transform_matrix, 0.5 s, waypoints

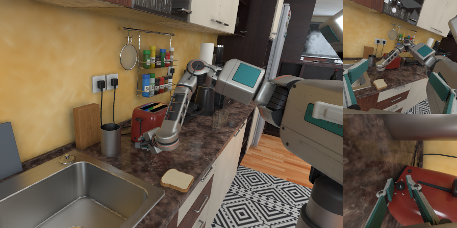R 572 -523 41, 22 -84 -49, 38 -39 84, 32. L 322 125 434, 16 -98 -7, -99 -16 5, 144. Camera 711 387 518, -27 -91 -33, -96 26 7
right matrix: 0.897 0.384 0.220 0.572 0.374 -0.390 -0.842 -0.523 -0.237 0.837 -0.493 0.041; gripper: 0.032
left matrix: 0.058 -0.985 0.160 0.322 -0.062 -0.164 -0.985 0.125 0.996 0.047 -0.070 0.434; gripper: 0.144

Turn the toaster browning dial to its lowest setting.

right matrix: 0.875 0.450 0.177 0.572 0.396 -0.457 -0.796 -0.523 -0.277 0.767 -0.578 0.041; gripper: 0.019
left matrix: 0.058 -0.985 0.160 0.322 -0.061 -0.164 -0.985 0.125 0.996 0.047 -0.070 0.434
